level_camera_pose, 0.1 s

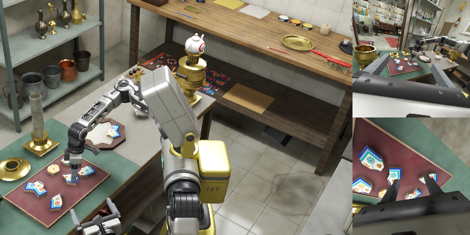R -304 1360 1346, -10 98 -16, 19 -14 -97, 64. L -168 1124 969, -45 7 89, 89 -1 45, 110. Base. Camera 1461, 6 60 79, 100 -9 0
R424840587490598484519486403064 L458781492455507589589499545110 B500500500

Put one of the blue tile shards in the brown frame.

R421840582493598479479478405064
